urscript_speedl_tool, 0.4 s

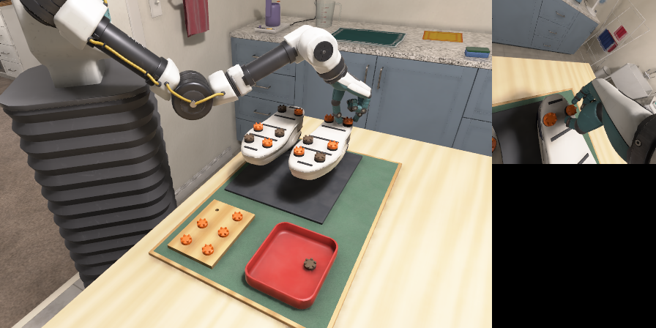R 249 427 834, 0 100 -1, 98 0 21, 16, tips 15 25 124, 15 70 125, 7 43 70, -10 41 61, -22 40 55. Base. Camera 1445, -2 56 83, 100 4 0

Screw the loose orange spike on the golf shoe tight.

speedl(in_tool([-0.002, 0.001, -0.001, -0.01, 0.01, -1.93]), a=5)
rq_move(213)
set_thumb([0.000, 0.000, 0.000])
set_index([0.000, -0.003, -0.002])
set_middle([0.000, 0.003, 0.006])
set_ring([0.000, -0.003, 0.006])
set_little([0.002, -0.003, 0.006])
set_base([0.000, 0.000, 0.000])
